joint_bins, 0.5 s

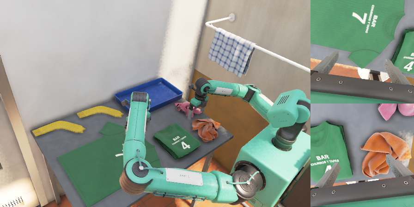R joints 82 32 -70 103 -93 107 -111, 565 -122 149, 0 0 -100, 0 -100 0, 110. L joints 112 55 -99 98 -76 97 -137, 586 326 228, 0 0 -100, 0 -100 0, 110. Torso joints 536. Base. Camera -78 903 1100, 55 -57 -61, -66 -74 9

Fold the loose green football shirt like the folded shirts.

128 128 128 128 128 128 128 255 128 128 128 128 128 128 128 255 128 139 243 128
